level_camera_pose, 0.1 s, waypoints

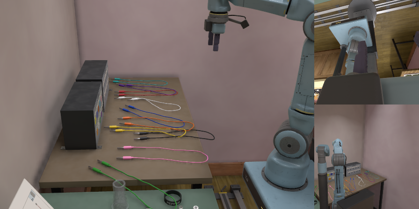R 210 290 1095, 0 100 0, -7 0 100, 72. Base. Camera 748, 1 43 90, 100 -1 0
R552572524500600500493500600072 B500500500

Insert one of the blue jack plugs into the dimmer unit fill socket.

B499447500
